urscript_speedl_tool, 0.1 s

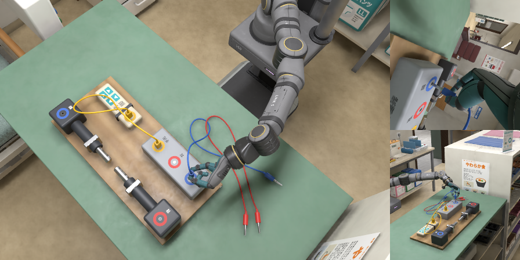R 5 869 240, -83 50 24, -25 5 -97, 4, tips 14 28 104, 13 51 105, 6 38 54. Base. Camera 996, 1 92 39, 100 -1 0

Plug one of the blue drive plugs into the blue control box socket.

speedl(in_tool([0.024, 0.000, 0.014, 0.00, 0.00, 0.00]), a=5)
rq_move(255)
set_thumb([0.000, 0.000, 0.000])
set_index([0.000, 0.000, 0.000])
set_middle([0.000, 0.000, 0.000])
set_base([0.000, 0.000, 0.00])
